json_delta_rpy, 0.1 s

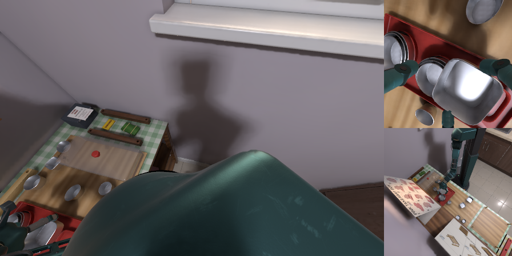R 380 391 117, 31 15 -94, -84 -41 -35, 91, tips 0 -52 153, 47 27 152, -47 27 152. Base. Head -42 59. Camera 80 -46 651, 38 -35 -85, -68 -74 0

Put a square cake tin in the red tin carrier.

{"arm": {"position": {"x": -14.5, "y": 0.8, "z": -8.1}, "rotation": {"roll": 0.1, "pitch": 0.2, "yaw": 0.6}, "grip": 0.51, "index": {"index_x": -1.0, "index_y": -0.5, "index_z": 0.0}, "middle": {"middle_x": 1.2, "middle_y": -0.1, "middle_z": 0.0}}}
